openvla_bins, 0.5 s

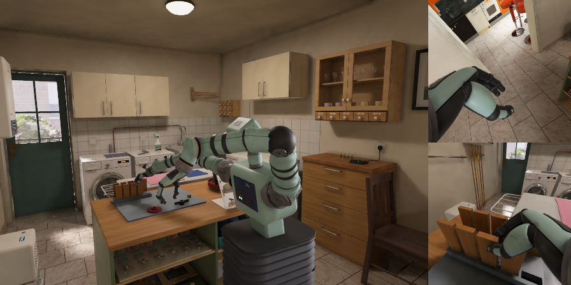R -541 283 1764, -55 79 -28, -56 -10 82, 10, tips 13 26 105, 17 48 106, 3 48 106. L -159 196 906, -3 92 39, 83 -19 53, 30, tips 12 -18 104, 18 -60 105, 3 -61 105. Base. Camera 1474, -1 -99 -12

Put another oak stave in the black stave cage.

128 116 127 128 128 128 0 129 139 125 128 125 126 128 125 126 128 128 128 128 128 128 94 128 128 128 128 128 128 128 128 128 128 128 128
